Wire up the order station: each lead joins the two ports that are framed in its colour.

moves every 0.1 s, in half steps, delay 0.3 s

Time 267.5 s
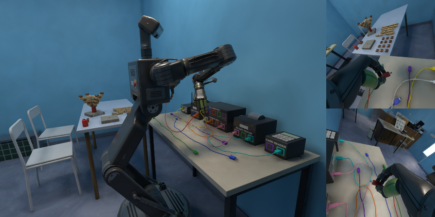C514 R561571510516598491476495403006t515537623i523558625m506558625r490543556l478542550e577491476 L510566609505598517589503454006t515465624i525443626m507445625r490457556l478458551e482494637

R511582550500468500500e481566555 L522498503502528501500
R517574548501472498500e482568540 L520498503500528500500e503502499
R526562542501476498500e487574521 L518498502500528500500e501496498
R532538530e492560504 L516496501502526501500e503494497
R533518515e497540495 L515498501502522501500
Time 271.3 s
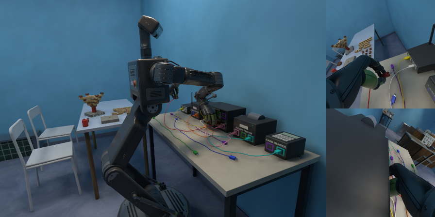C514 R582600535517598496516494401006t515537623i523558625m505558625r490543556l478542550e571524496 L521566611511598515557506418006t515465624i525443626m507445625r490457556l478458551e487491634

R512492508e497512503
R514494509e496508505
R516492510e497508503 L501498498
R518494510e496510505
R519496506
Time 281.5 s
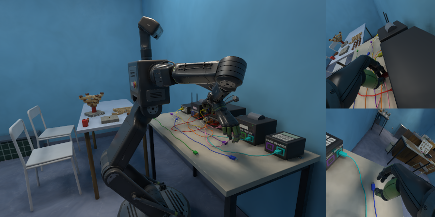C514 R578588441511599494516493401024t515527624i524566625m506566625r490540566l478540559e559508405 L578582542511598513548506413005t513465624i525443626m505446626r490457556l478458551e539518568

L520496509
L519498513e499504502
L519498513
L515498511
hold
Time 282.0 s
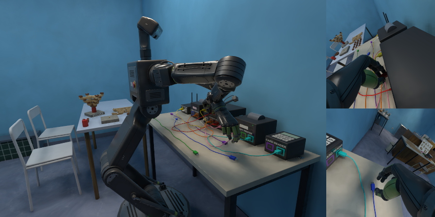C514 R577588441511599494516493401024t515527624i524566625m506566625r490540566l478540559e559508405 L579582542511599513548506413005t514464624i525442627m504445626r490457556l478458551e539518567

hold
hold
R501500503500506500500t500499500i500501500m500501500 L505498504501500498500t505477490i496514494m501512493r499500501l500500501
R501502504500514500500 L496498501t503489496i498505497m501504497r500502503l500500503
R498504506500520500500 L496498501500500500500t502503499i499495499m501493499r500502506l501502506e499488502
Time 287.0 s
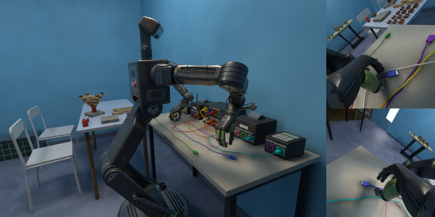C514 R573594444506599488411499454026t515526624i524567625m506567625r490540566l478540559e561513408 L519608588501599514600499495029t515476624i524431625m507433624r490460566l479461560e506519626

hold
hold
R502508494 L501498509500502500500m500501500
R507518485 L505496516499504502500
R512532477 L508496526499506502500t501494499i499502500m500503499r500500499l500500499
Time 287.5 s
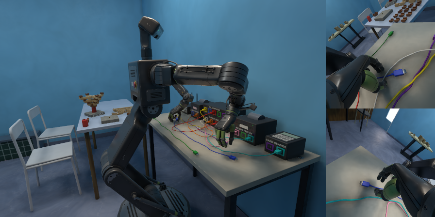C514 R572594444506599488411499455026t515526624i524567625m506567625r490540566l478540559e561513408 L518608584501599514600500495031t515476624i524431625m506429625r490460566l479461560e508520624

R515540474501502498500 L510496533500506500500t501485497i499507499m500507498r500500497l501500497
R510536482 L509496537500504500500t500497500i500501500m500502500r500500499l501500500
R503528492 L507498534t501490498i500505499m500506499r500499498l500500499
R499520497 L504502525t499507502i501498501m500498501r500500502l500500502
R496514499e508500509 L502506513l500500501
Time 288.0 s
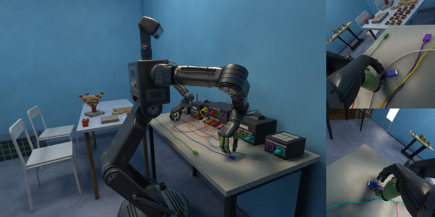C514 R576602439506599488410500455026t515526624i524567625m506567625r490540566l478540559e561515408 L520607590501599513600500491018t516468623i523434625m506434624r490460565l479461558e507519625

R496508499 L498506506m500497501
R498502499 L497504501i500499500
R497500501 L499504502
Li500498500
Rm500501501
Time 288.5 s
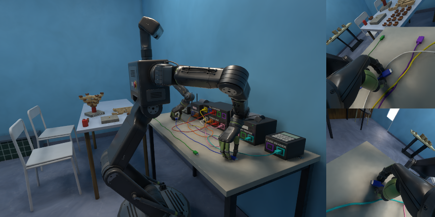C514 R576607438506599488410500455026t515526624i524567625m506567625r490540566l478540559e563516410 L521608595500599513600501491024t515473624i524434625m506433625r490460566l479461560e505519627

Li500498501
Li500498501
L497500501
Rm500502501 L497498501501498498500i500497501
L497498503501488498500
Rm501502502 L496498505499478497500
L496500507499472497500i501498500
L496500507500470500500
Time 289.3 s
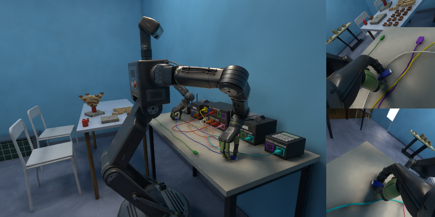C514 R576607438506599488410500455025t515526624i524567625m506567625r490540566l478540559e563516410 L521608595500599514600501492025t514473624i523433626m506433625r490460566l479461560e505519627

L498504506500478500500
Rm500502501 L499506504500490500500
Rm499503501 L499506502501496498500i500501500
L500508500
hold
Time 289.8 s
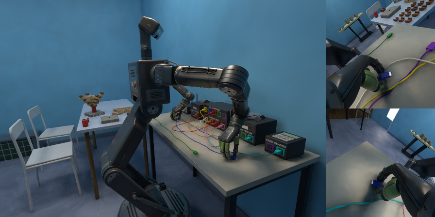C514 R576607438506599488410500455025t515526624i524567625m507566625r490540566l478540559e563516410 L521608596498599513599500515026t514473624i524432626m506433625r490460566l479461560e501519629

hold
L500504500
Rt500504500i500495500m500496501 Lt501495500i500505500m500503501
Rm500495500 L499502502
Rt500504500i500495500m500495500 Lt500495500i499506500m500504501
Rt500504500i500495500m500494500 L502504501t500495500i499506500m500504501
Ri500495500m500495500 Lt500496500i500506500m500504500
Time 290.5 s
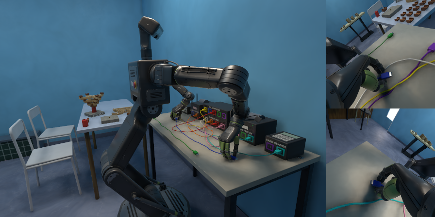C514 R576607438506599488410500455022t515528624i524565625m506566626r490540566l478540559e563516410 L520608596497599514599501516022t515471624i524434626m506434625r490460566l479461560e501520629

Rt500503500i500495500m500495500 Lt500500499i500507500m500505500
Rt500501500i500499500m500499500 Lt500501500i500503499m500505500
Rt501510497i499496498m500496498r500500499l501500499 Lm500505500
Rt502520493i498492496m499492496r500500497l501500498 Lt500499500m500506500
Rt503525490i498488495m499489494
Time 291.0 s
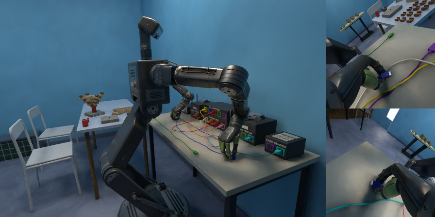C514 R575607438506599488410500455014t515531625i524559626m506560626r490540566l478540559e563516410 L520608596497599513599500516015t515469625i524440627m507437625r490460566l479461560e500520629

Rt502520493i498490496m499491496r500500497l500500497 Lm499506500
Rt503521492i498488496m500490495r500500497 Lm499506500
Rt503522491m500489495l500500498 Lm499507499
Rr500500497l501501498
Rt503522492m499489495l501501498 Lm500507499
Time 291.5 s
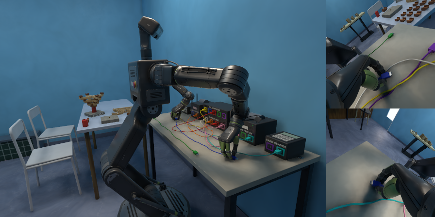C514 R576607438506599488410500455010t515534624i524559625m506559625r490540563l479540556e563516410 L520608596497599513599501516015t515470625i524441625m507441626r490460566l479461560e500520630

hold
Rt503521492i497487495r500501497l500500498
L503506503t501487497i499504499m499506497r500500499l500500499
Lt502478493i498509497m499510495r500500497l500500497
Rr499501499l500501499 Lt503470489i497513495m498514492l501500497
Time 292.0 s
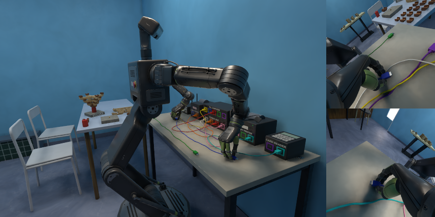C514 R576607438506599488410500455010t515534623i524559625m506560625r490540559l479541553e563516410 L520608596497599513599501516014t515471625i524441625m507443626r490460566l479461560e500519630

Lr500500497
R498490499 L500498500r500500497l501499497
R497478501r500502499 L500486500m500513494
R497462503498498499500t503514495i499490496m500492496 L500466500500502500500r500500497
R495450509498496499500m500492497l500500499 L500448500500506500500t502481493i499510496m501509496r500500497l500500498e499468504
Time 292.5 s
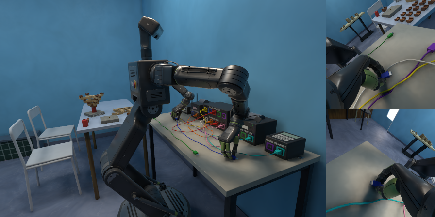C514 R576607438506599488410500455010t514534623i523559625m506560625r490541557l478541551e563516410 L521608597498599514599500516009t515467624i523442625m505444625r490460563l479461557e500519630

R491432527498486499500 L503426503500516500500i499510497l500500498e501452503
R490418543498478499500i498491497 L505406504502526501500r500499497l500500498
R490414549498474499500t502517494i497490497m499492496 L509398505502530501500l500499498
R486414552497472501500t502520493i497489496m499491496 L508400507502530501500t501478492i498512496m499510495
R486416554497472501500t502522492i497487495m499490495 L509408505501532503500t502475491i497513495m499511494r499499499
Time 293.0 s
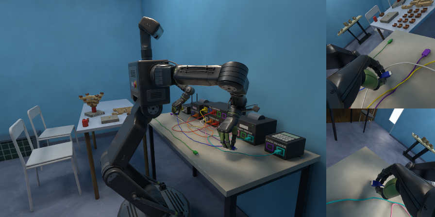C514 R575594442507599487414500449010t515534623i525559625m507559625r490543556l478542551e561512408 L522594597499599514600500507009t516467624i524441626m507445625r490460559l479460553e500512631

R485420556498470499500t503523491m499489495e527462539 L511420506503534503500t502473489i497515494m498513493l500499499e506444487
R485428563498468499500e534448556 L515440507504536501500r500498499e513442479
R483440570497468501500t503523491e536438574 L515460507504534501500t501480493i498511496m499509495e511460485
R481464580497468501500t502520493i498488496m500491496e539444591 L515482507501534503500m501509496e513484487
R481486588497468501500e539466604 L516498508501534503500
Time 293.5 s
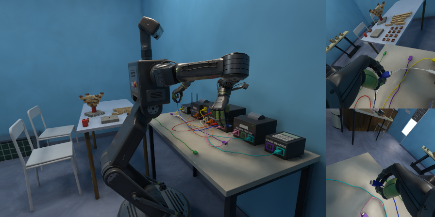C514 R572571457511599489432499427009t515534623i524559625m506558625r490543556l478542550e566504415 L525570599503599516597501476008t516467624i524441626m505446625r490459557l478459551e499497630

R479496586497468501500e532478606 L515522507502536501500
R482498578500468500500e520472604 L515544507502536501500
R483498575500466500500t503522492i498487495m500490495e513478599 L513566506504534501500
R481498574498466499500e508486596 L511580504502534501500t502479493r499499500
R481500574498466499500e498478599 L509590503502534501500t502476491i497513495m499511494
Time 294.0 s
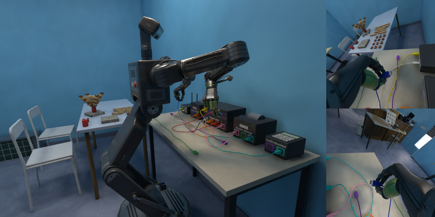C514 R568565479514598490458496410009t515534624i524559626m506558625r490543556l478542550e576492440 L530570600507599516584503445009t515467624i524441626m506445626r490457556l478458551e502492627

R483498575500466500500e491476594 L511592504503530499500t502474490i497514495m499512494e521560488
R485498569499466502500e490488581 L519584506503526499500t502473489m499513493
R486498561497466501500 L526570511502522501500
R486498552498470499500 L532542511500514500500i498515494
R489500545500474500500 L532518511
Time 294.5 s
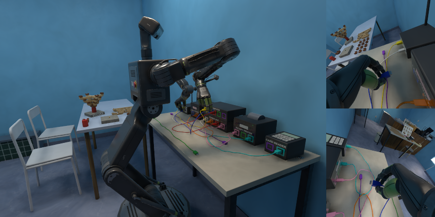C514 R564565500517598493489495401009t515534624i525559626m506558625r490543556l478542550e577485467 L534594602510598515563505423009t515467624i523441626m505446625r490457556l478458551e509505624

R492500531500480500500 L525506508t502476491i498513495m502511494
R495498515500486500500 L518502504t502480493i497510496m502509495
R498498506 L508498501
R498498499503498499500 Li498511496
Lt501479493m498509496
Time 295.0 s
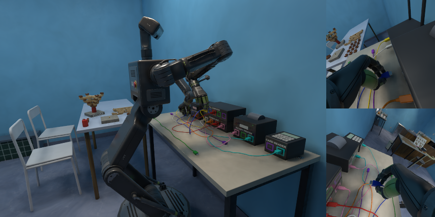C514 R561565513518598496513493401009t515534624i525559626m506558625r490543556l478542550e574486482 L542603605511598514556505418008t515467625i525442626m506446625r490457556l478458551e513511621

R499498497500500500500
hold
hold
hold
R499500496
